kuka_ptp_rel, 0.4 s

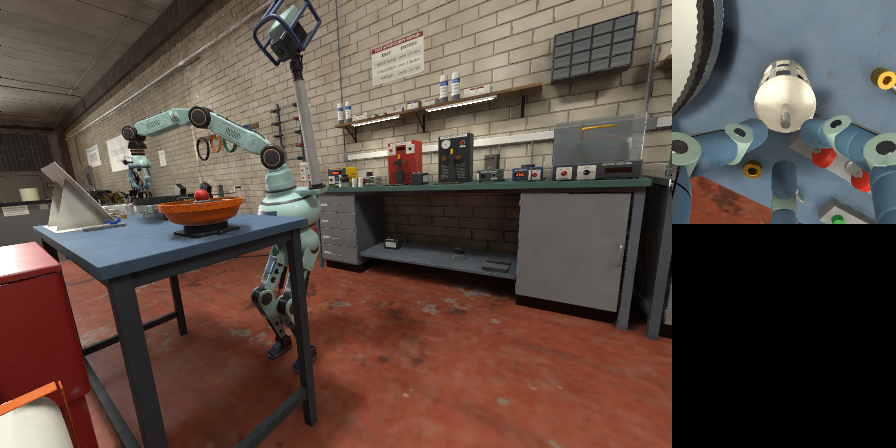R joints 51 46 54 7 75 33, 407 -498 1016, 1 1 -100, 9 -100 0, 26, tips 0 -21 147, 18 11 147, -18 11 146. Torso joints 272. Base. Camera 892 1106 1008, -77 -61 -18, -61 79 -7

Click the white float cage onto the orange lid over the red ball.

PTP_REL {A1 -0.73, A2 0.91, A3 1.53, A4 -0.62, A5 -2.86, A6 0.63}
GRIP(18.6)
SET_thumb({thumb_x 0.0, thumb_y 2.6, thumb_z 0.8})
SET_index({index_x -3.3, index_y -2.2, index_z -0.1})
SET_middle({middle_x 2.5, middle_y -1.8, middle_z 1.4})
